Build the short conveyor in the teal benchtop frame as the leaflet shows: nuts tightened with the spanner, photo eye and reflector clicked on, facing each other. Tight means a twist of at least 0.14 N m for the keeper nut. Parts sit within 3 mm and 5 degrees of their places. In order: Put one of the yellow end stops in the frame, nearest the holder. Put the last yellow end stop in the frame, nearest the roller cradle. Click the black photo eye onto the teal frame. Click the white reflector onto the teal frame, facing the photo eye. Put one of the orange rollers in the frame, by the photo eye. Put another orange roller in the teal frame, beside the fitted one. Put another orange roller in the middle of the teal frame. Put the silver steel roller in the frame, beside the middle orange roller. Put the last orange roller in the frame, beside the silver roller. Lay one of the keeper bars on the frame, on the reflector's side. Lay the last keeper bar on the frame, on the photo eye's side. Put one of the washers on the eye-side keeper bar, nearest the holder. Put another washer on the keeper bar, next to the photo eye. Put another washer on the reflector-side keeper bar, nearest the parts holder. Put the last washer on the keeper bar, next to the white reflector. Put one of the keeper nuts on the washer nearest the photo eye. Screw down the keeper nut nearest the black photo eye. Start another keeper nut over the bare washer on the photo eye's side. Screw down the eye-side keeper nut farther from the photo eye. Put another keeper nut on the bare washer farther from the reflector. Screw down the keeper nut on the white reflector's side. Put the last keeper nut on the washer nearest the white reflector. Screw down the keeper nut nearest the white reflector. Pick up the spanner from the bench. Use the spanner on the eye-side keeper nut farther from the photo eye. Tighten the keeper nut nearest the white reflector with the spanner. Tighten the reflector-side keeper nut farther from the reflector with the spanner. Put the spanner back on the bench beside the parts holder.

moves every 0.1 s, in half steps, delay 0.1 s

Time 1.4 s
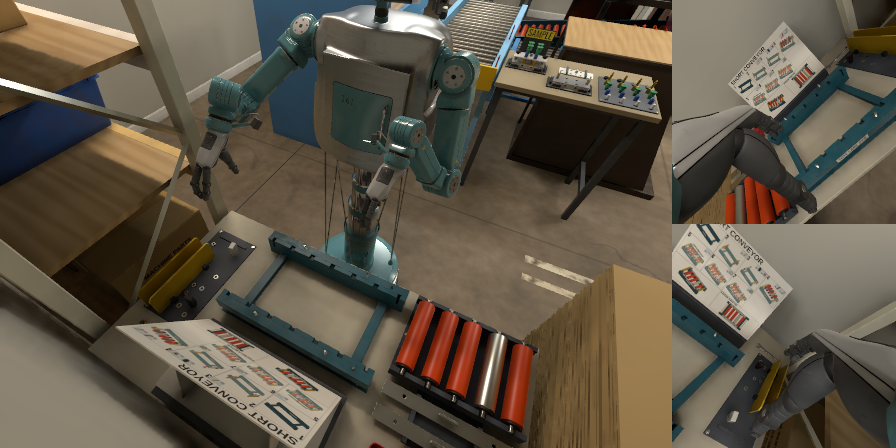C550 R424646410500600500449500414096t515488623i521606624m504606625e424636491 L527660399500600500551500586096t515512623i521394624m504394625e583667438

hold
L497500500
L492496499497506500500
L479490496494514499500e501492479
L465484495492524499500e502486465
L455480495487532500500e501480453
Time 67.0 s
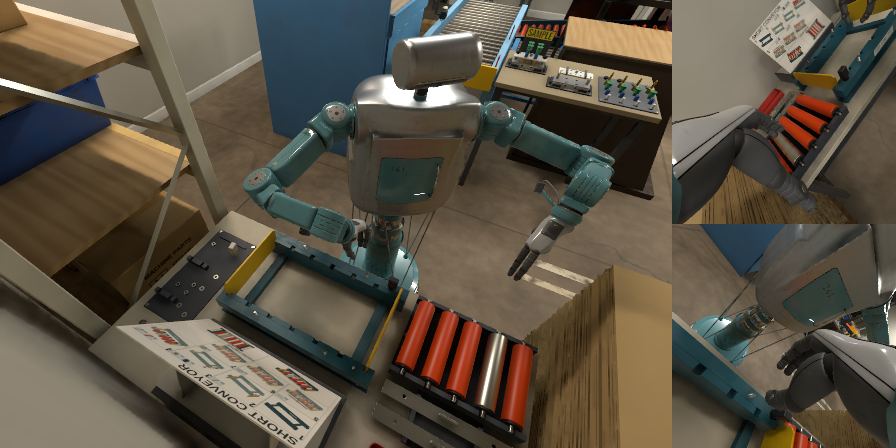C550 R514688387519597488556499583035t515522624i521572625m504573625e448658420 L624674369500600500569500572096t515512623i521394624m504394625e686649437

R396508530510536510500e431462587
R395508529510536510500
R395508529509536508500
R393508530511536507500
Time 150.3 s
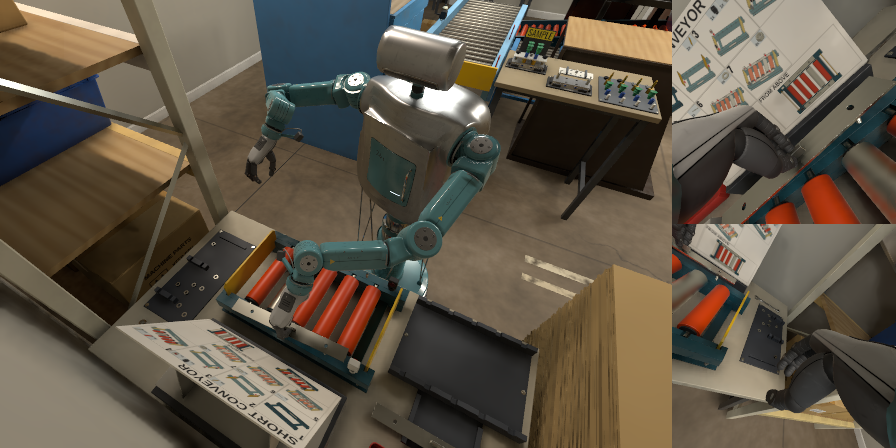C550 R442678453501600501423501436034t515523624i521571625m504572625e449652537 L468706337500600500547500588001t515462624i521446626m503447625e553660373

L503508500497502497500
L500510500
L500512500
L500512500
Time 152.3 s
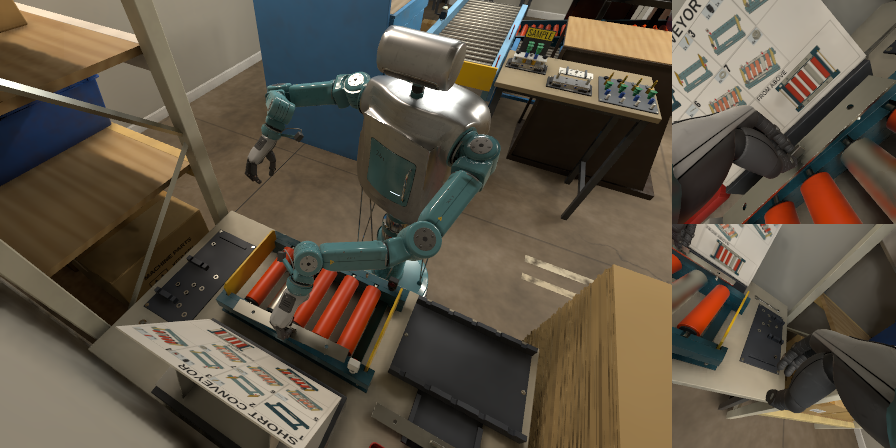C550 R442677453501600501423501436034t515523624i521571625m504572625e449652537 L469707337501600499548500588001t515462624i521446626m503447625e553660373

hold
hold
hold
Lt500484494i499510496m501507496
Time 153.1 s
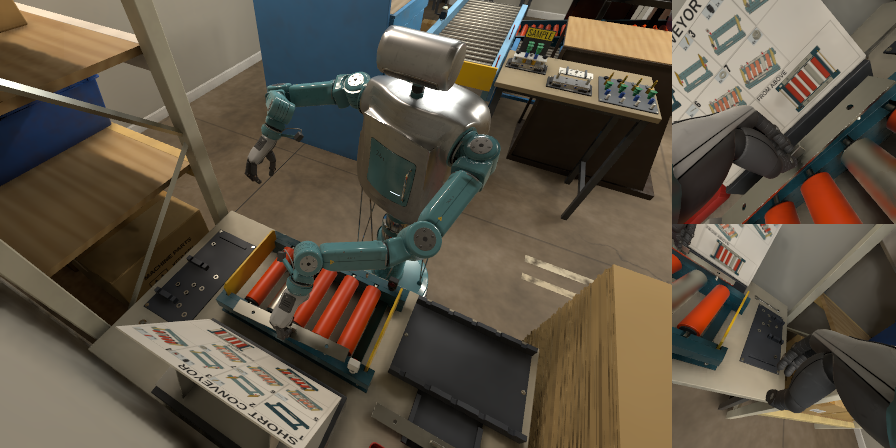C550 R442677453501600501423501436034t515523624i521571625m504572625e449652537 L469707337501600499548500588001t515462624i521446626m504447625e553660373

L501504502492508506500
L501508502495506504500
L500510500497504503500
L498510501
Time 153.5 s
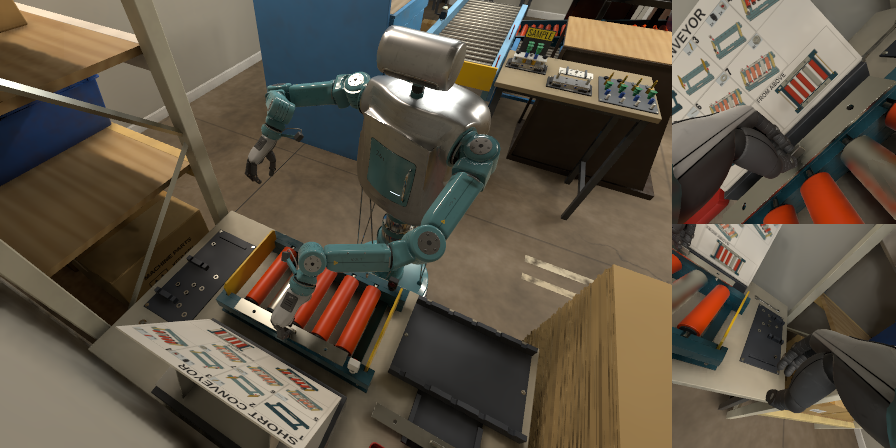C550 R442677453501600501423501436034t515523624i521571625m504572625e449652537 L469708337498600495552505585001t515462624i521446626m504447625e555663371

L500510500
L500510500
L500510500
L498508501
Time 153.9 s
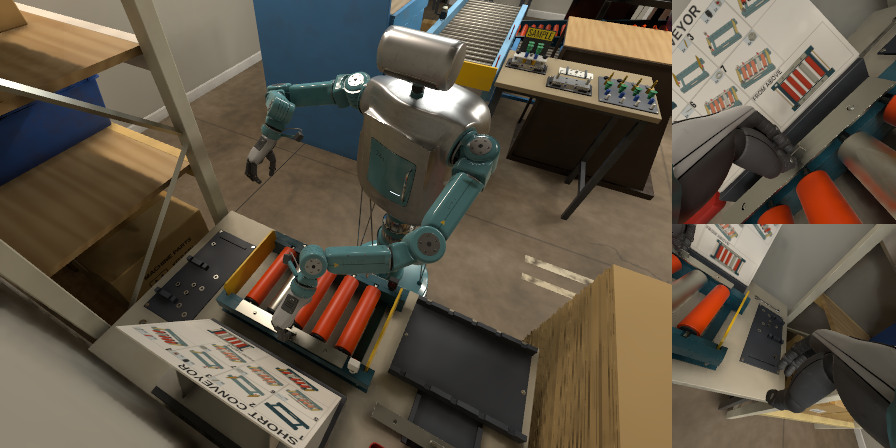C550 R442677453501600501423501436034t515523624i521571625m504572625e449652537 L469711337497600494553506585001t515462624i521446626m504447625e556664372

L501510502
L501510502
L500510500
L500504500
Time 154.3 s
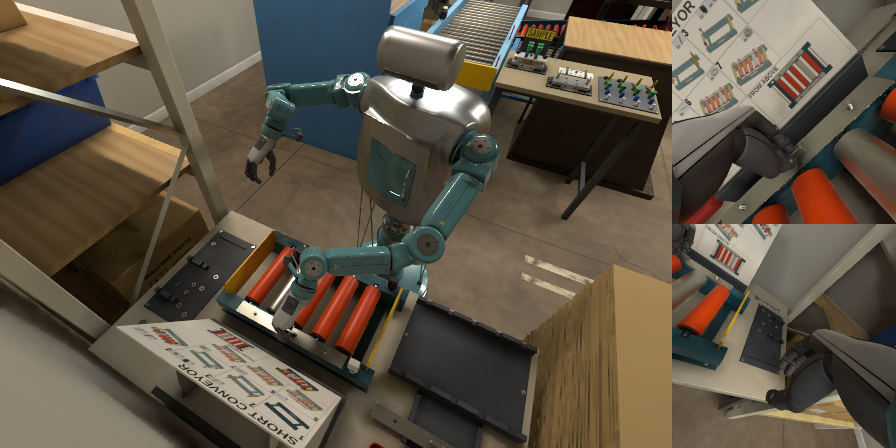C550 R442678453501600501423501436034t515523624i521571625m504572625e449652537 L469713337497600494553506585001t515462624i521446626m504447625e556665372

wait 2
Lt500490497i500506498m501504498
Lt500498499i500501499m500501499
Lt500501500i500499500m500499500
Lt500501500i500499500m500499500
Lt500502500i500498500m500498500
Lt500502500i500498500m500498500
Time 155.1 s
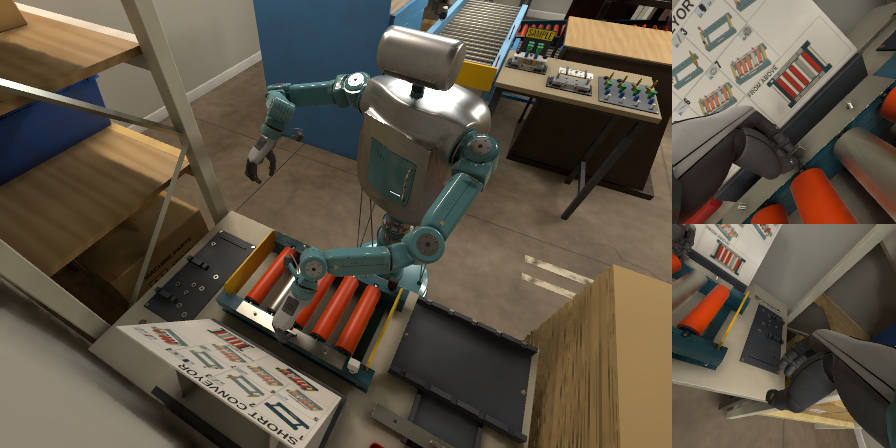C550 R442678453501600501423501436034t515523624i521571625m504572625e449652537 L469714337497600494553506585004t515464624i521444626m504445625e556665372

Lt500507500i500491500m500492500
Lt500509500m500491500
Lt500510500i500494500m500493500
Lt500508500
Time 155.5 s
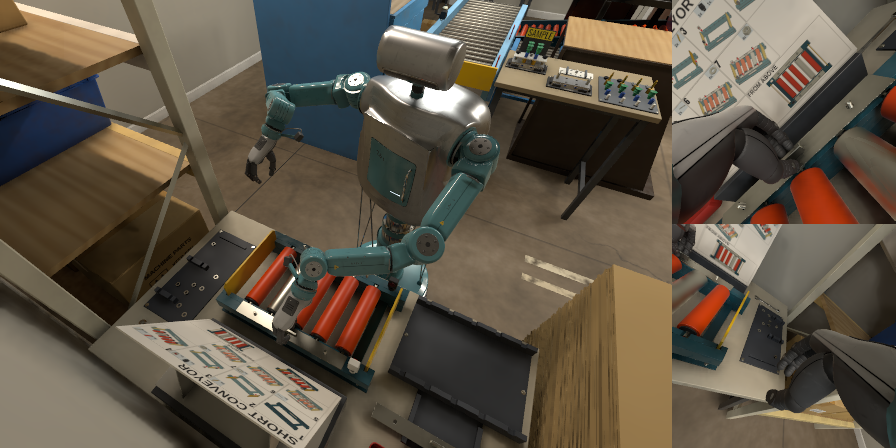C550 R442677453501600501423501436034t515523624i521571625m504572625e449652537 L469714337497600494553506585019t515471624i521436626m504437625e556665372

L500496500t500501500
L498472501
L503448497t500503501i500497500m500497500
L526440481t500501501
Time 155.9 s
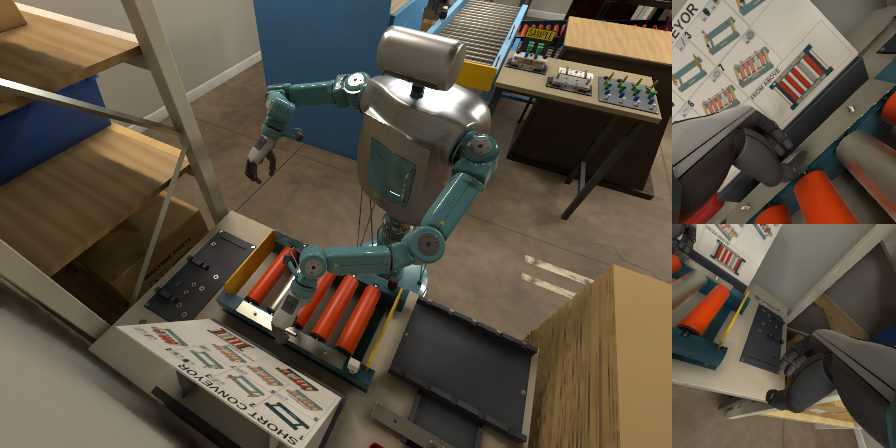C550 R442677453501600501423501436034t515523624i521571625m504572625e449652537 L468710337497600494553506585023t515473624i521436626m504436625e556664372

L552446466502500499500
L573462451502498499500t500499500e564486456
L583476443502498499500
L586482441502498499500
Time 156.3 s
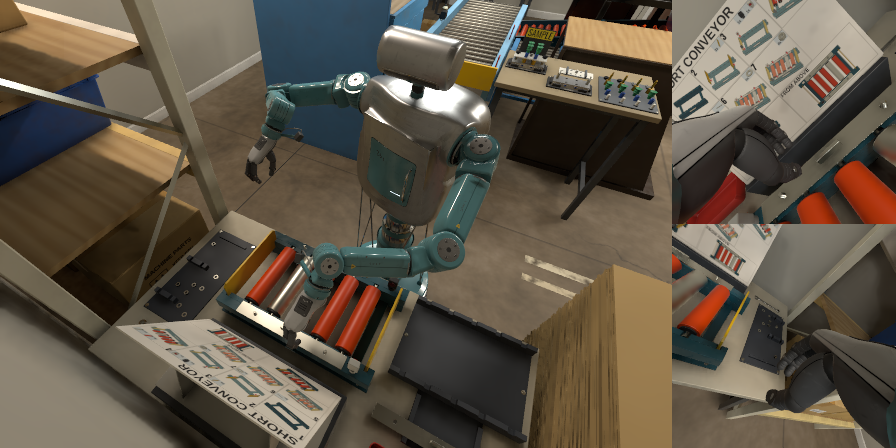C550 R442677453501600501423501436034t515523624i521571625m504572625e449652537 L480700329497600495552506585026t515474625i521433626m504433625e565661365

L589484441
L589484441502498499500
L588484440
L586488441503498500500
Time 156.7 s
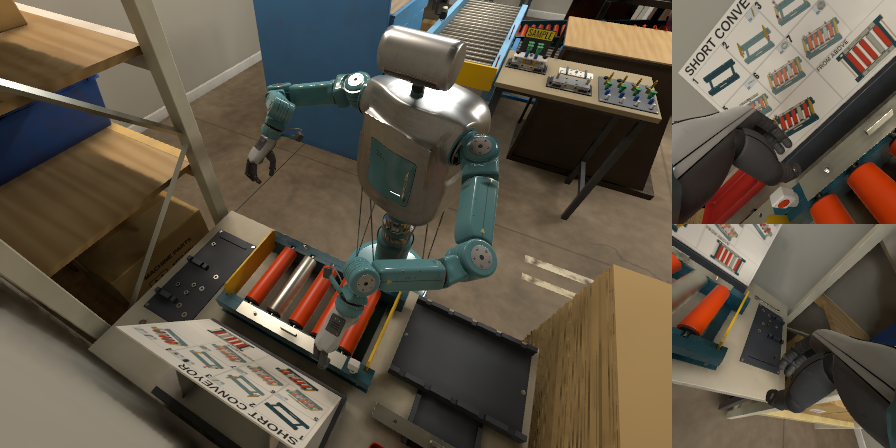C550 R442678453501600501423501436034t515523624i521571625m504572625e449652538 L499697316498600495551505586026t515474625i521433626m504433625e581660358

L589494441e570484485
L589506441502498499500
L586516441502498499500
L584528442502498499500
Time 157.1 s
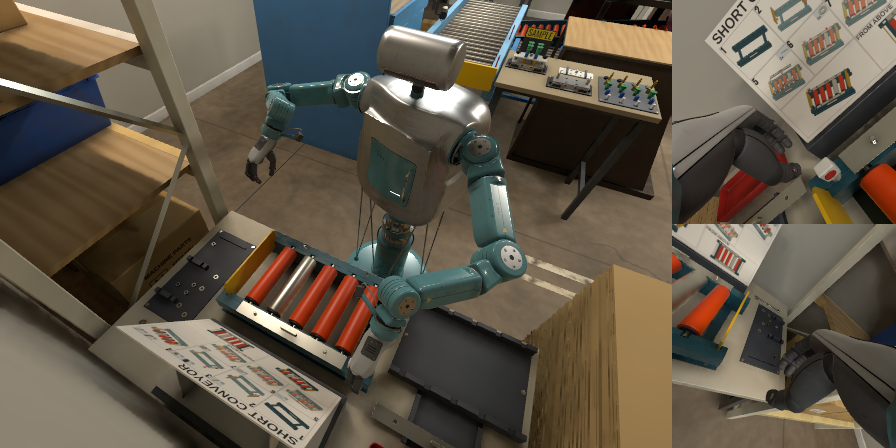C550 R442677453501600501423501436034t515523624i521571625m504572625e449652537 L517696304498600497550504587026t515474625i521433626m504433625e596658355

L584534442502498499500
L584538445502498499500
L583538443502498499500
L583538443502498499500
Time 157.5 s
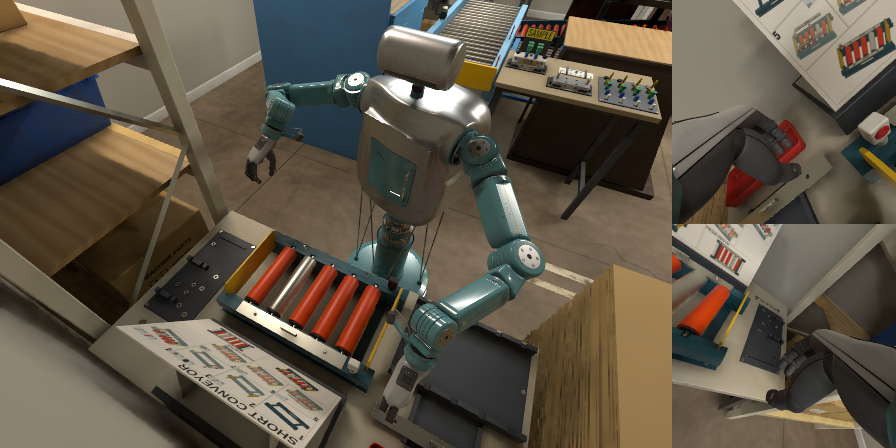C550 R442677453501600501423501436034t515523624i521571625m504572625e449652537 L535704292499600498549502587026t515474625i521433626m504433625e607658356

L581538445
L581538445500498500500
L580538446500498500500
L572534452502498499500
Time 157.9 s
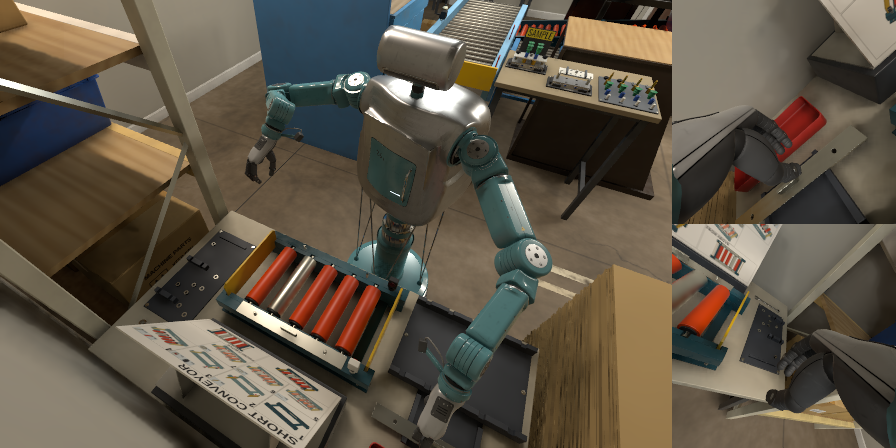C550 R442677453501600501423501436034t515523624i521571625m504572625e449652537 L552712280499600499548501588026t515474625i521433626m504433625e611658356

L558530461
L535530477
L517528489
L505518496
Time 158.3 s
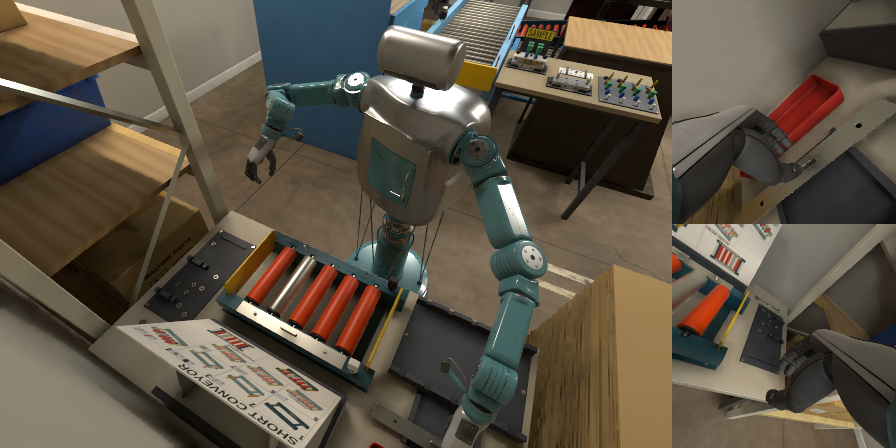C550 R442677453501600501423501436034t515523624i521571625m504572625e449652537 L563718273500600500548500588026t515474625i521433626m504433625e609660357

hold
hold
hold
L500500500500498500500
hold
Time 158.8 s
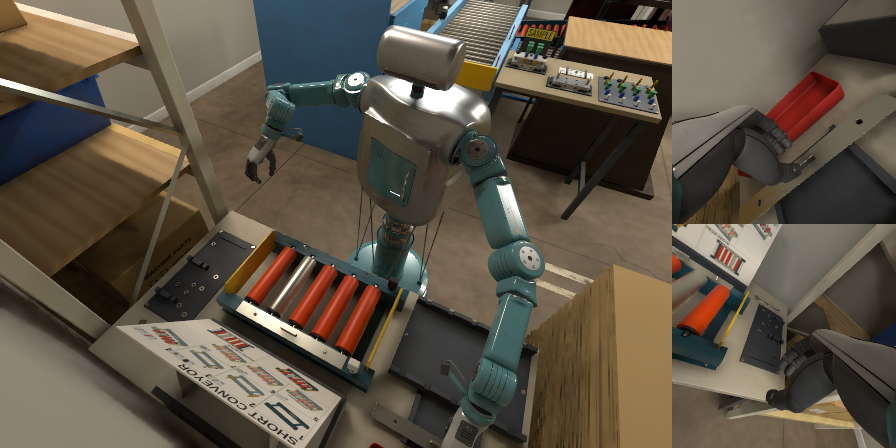C550 R442677453501600501423501436034t515523624i521571625m504572625e449652537 L563720273500600500548500588026t515474625i521433626m504433625e608661357

hold
L503514500
L503526500
L500532500
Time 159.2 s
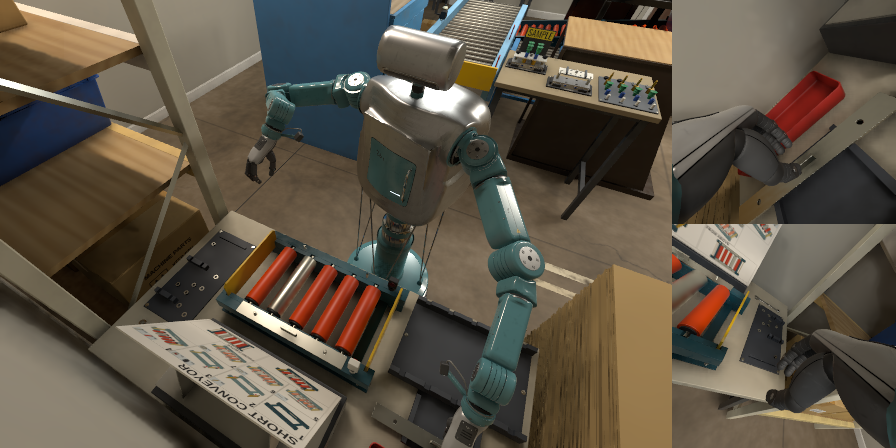C550 R442677453501600501423501436034t515523624i521571625m504572625e449652537 L563721273500600500547500588026t515474625i521433626m504433625e608661357

L497532500t500496500i500504500m500503500
L500528500t500494500i500507500m500505500
L500520500m500505500
L500512500t500495500i500507500m500505500
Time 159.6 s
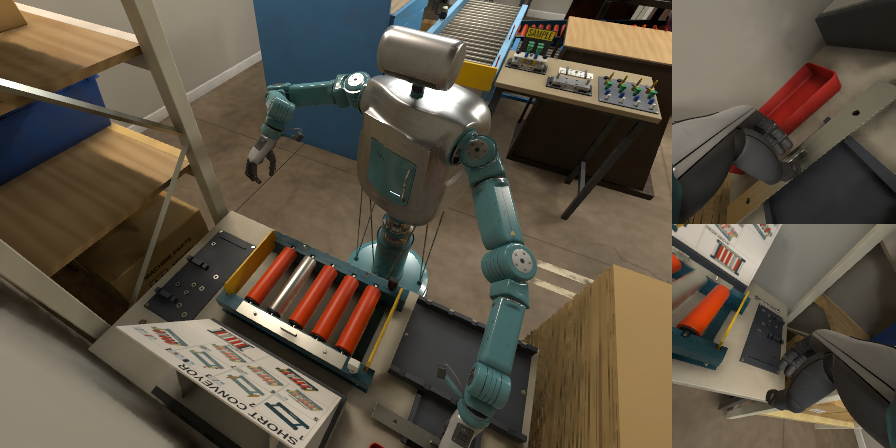C550 R442678453501600501423501436034t515523624i521571625m504572625e449652537 L563727273500600500547500588020t515471625i521436626m504435625e605663357

L500504500t500495500i500507500m500505500
Lt500495500i500507500m500505500
Lt500495500i500507499m500505500
Lt500495500i500505499m500505500
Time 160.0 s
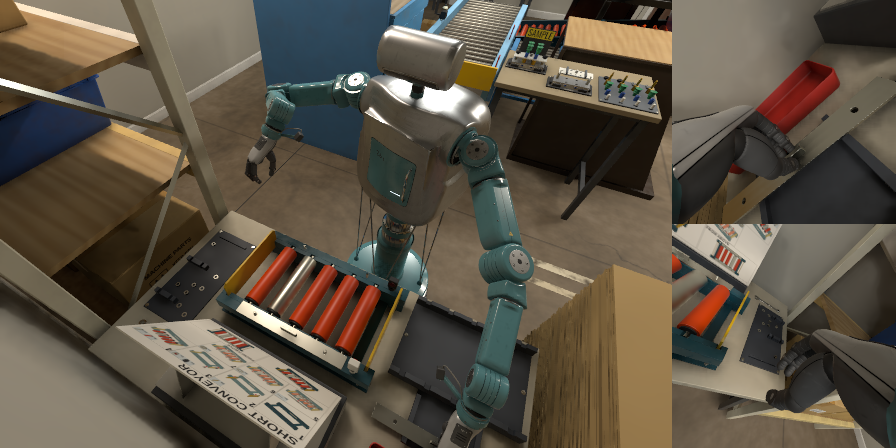C550 R442677453501600501423501436034t515523624i521571625m504572625e449652537 L563729273500600500547500588007t515465625i521444626m504441625e604664358

Lt500500499i500502499m500505500
Lt500500499m500505500
Lt501491497i499506498m500501499
Lt501484495i499510497m500502498
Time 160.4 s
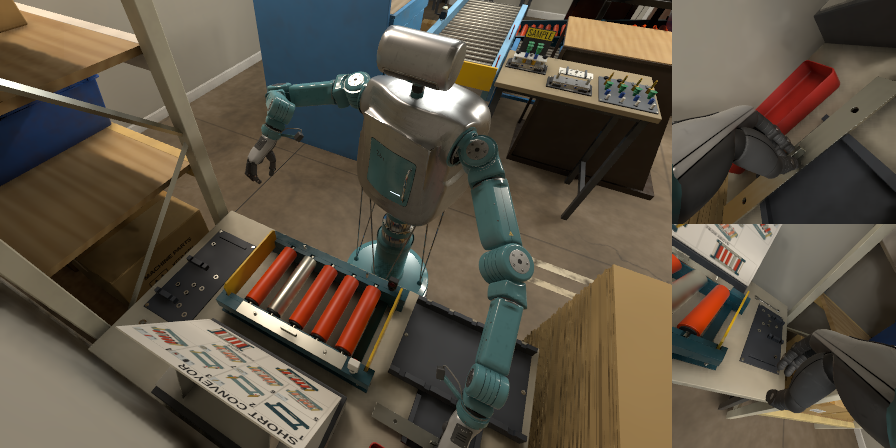C550 R442677453501600501423501436034t515523624i521571625m504572625e449652537 L563729273500600500547500588004t515465625i521446626m504446626e604664358

Lt502479493i499512495m501503497
Lm501504497
Li499513495
Lt502482494m500505498
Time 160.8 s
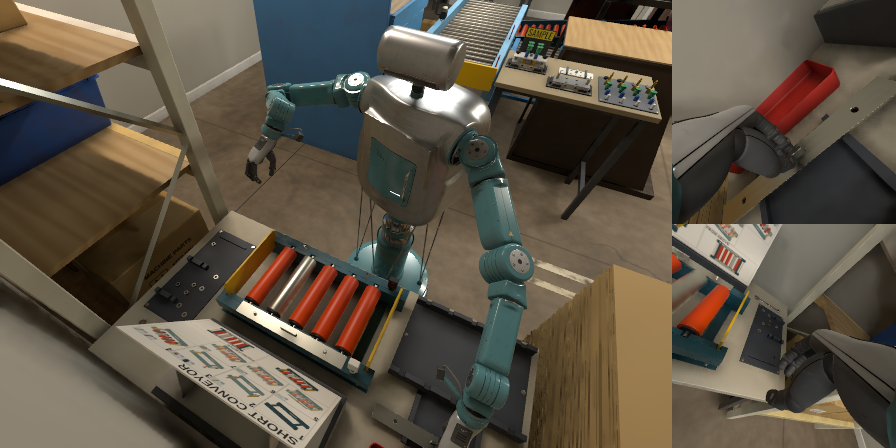C550 R442677453501600501423501436034t515523624i521571625m504572625e449652537 L563729273500600500547500588001t515462624i521447626m504446625e604664358

hold
hold
hold
L500474503
L497446505e536472494
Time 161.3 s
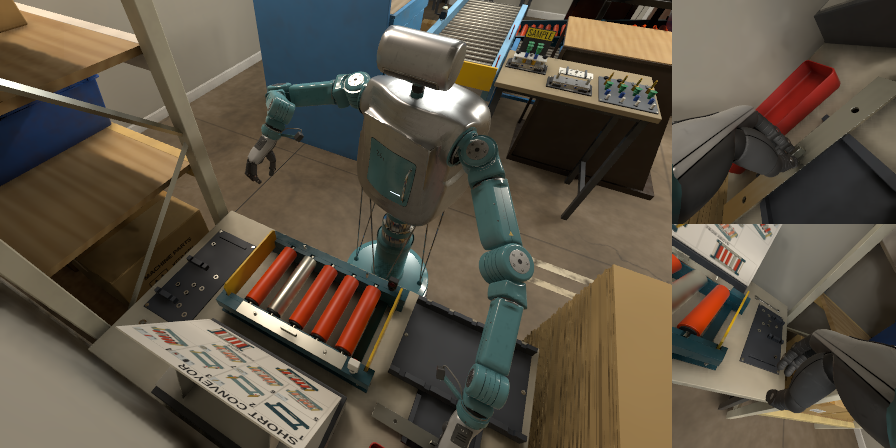C550 R442677453501600501423501436034t515523624i521571625m504572625e449652537 L563729273500600500547500588001t515462625i521447626m504446625e604664358

L493420516
L485406530
L479396538
L476396543
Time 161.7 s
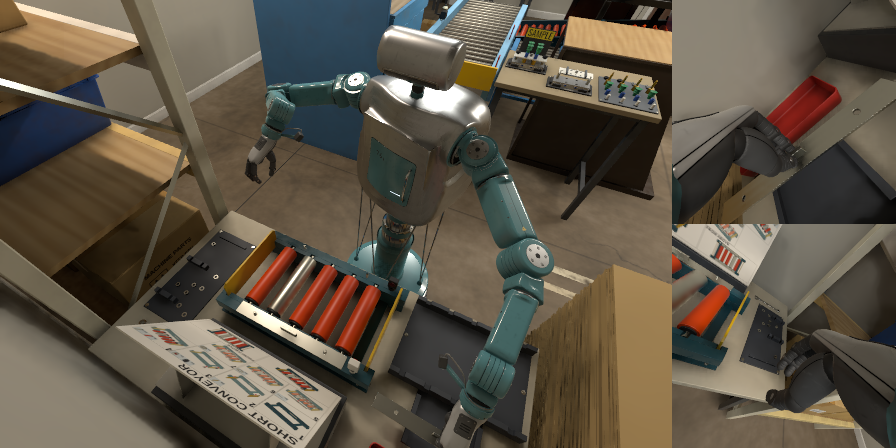C550 R442677453501600501423501436034t515523624i521571625m504572625e449652537 L562714276500600499547500588001t515462625i521447626m504446625e614657357

L472404554
L466418569
L459438582
L453458592
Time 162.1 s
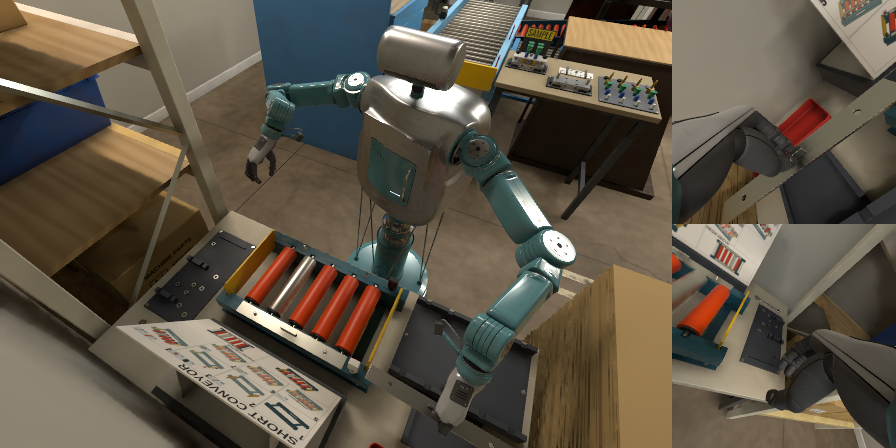C550 R442677453501600501423501436034t515523624i521571625m504572625e449652537 L556695288500600499547501588001t515462625i521447626m504446625e622651357

L447478597
L445490601
L445498601
L446498602e479504494
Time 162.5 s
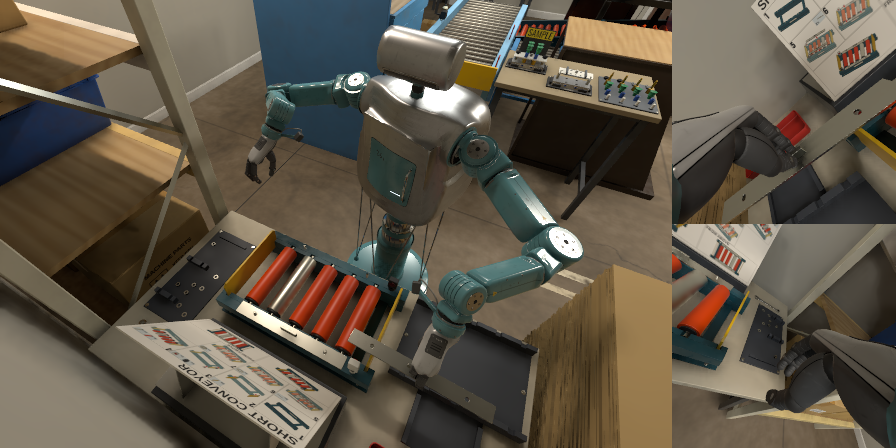C550 R442678453501600501423501436034t515523624i521571625m504572625e449652537 L545689308500600499547501588001t515462625i521447626m504446625e624650358

L448498601e471510493
L448496601e462516492
L448498601502502499500
L447498600
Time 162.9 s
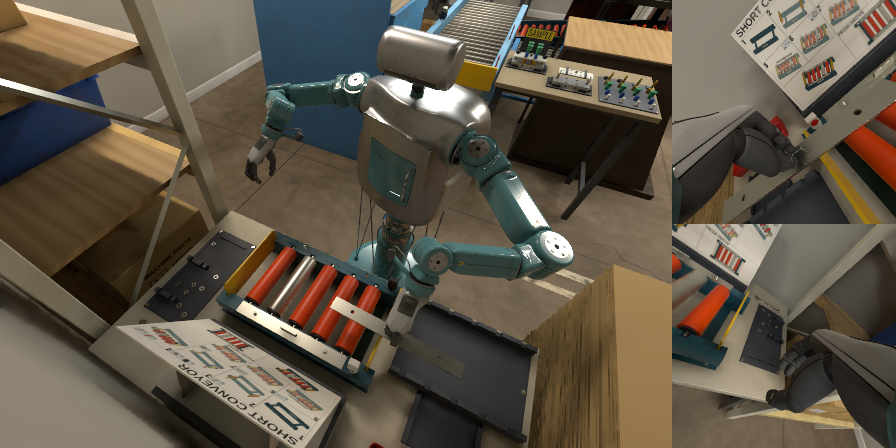C550 R442677453501600501423501436034t515523624i521571625m504572625e449652537 L535689329500600499547501588001t515462625i521447626m504446625e619652357

L447498600
L448498601
L448498601
L445498601
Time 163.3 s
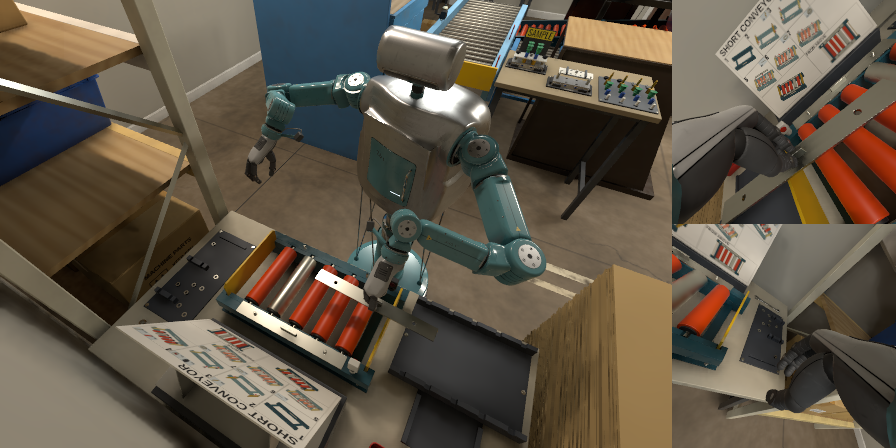C550 R442677453500600501423501436034t515523624i521571625m504572625e449652537 L524689350500600499547500588001t515462625i521447626m504446625e605658356

L445498601e404510508
L448500601e405484507
L450504600e405470510
L450512600e403466517
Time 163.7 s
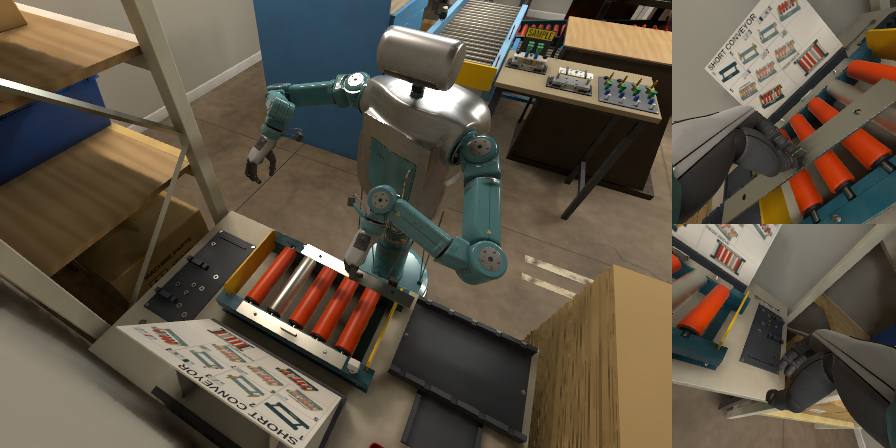C550 R442677453500600501423501436034t515523624i521571625m504572625e449652537 L512689372500600500547500588001t515462625i521447626m504446625e585660357

L450524594e408468523
L457536584e419470527
L470550558e445474518
L484558531e470486511
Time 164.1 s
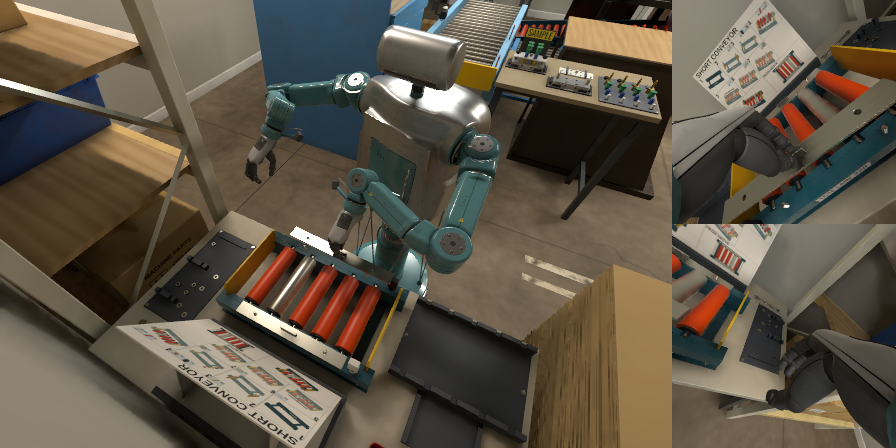C550 R442678453501600501423501436034t515523624i521571625m504572625e449652537 L502694392500600499547500588001t515462625i521447626m504446625e565654362

L494552512e491500505
L500536503e501508502
L500518500
hold
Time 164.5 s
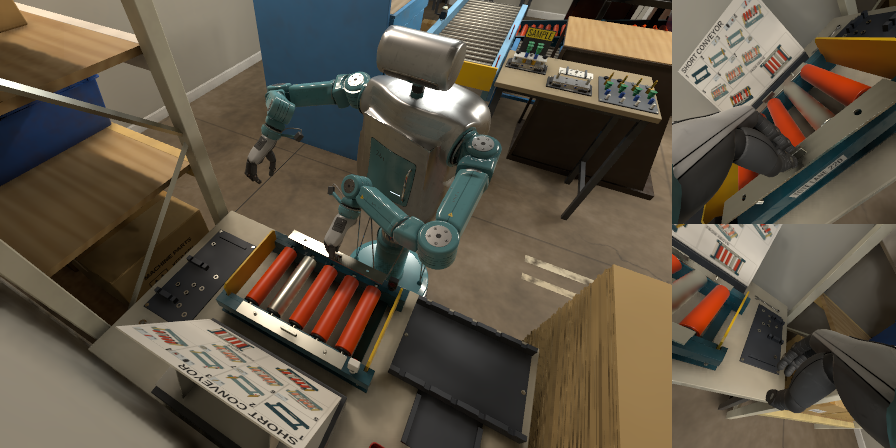C550 R442677453500600501423501436034t515523624i521571625m504572625e449652537 L500705396500600500547500588001t515462625i521447626m504446625e561653364

hold
hold
L501498502
hold
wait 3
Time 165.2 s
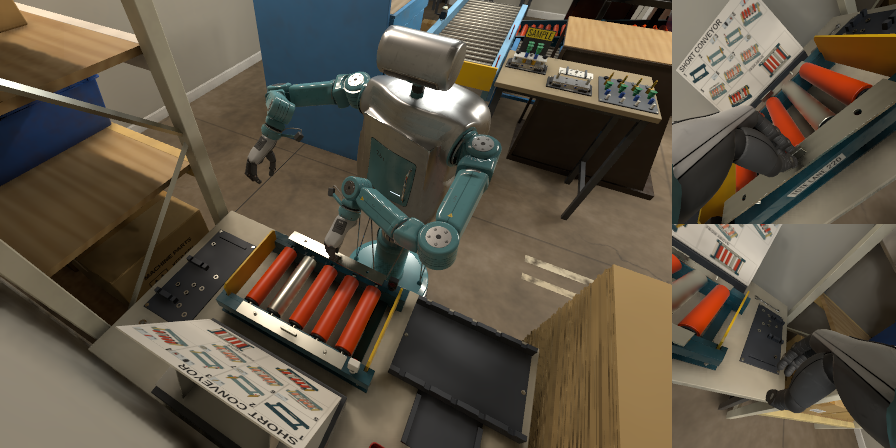C550 R442678453501600501423501436034t515523624i521571625m504572625e449652537 L500706396500600500547500588001t515462625i521447626m504446625e561653364

L500500500497496503500
L500502503494494505500
L500506503494494505500
L501508502495494504500
hold
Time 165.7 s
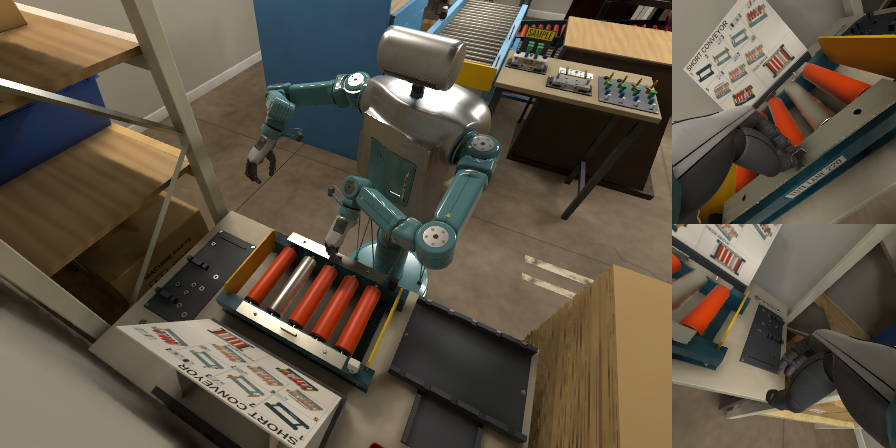C550 R442678453501600501423501436034t515523624i521571625m504572625e449652537 L500707396497600497544504590001t515462625i521447626m504446625e560655365

L500500500
hold
hold
hold
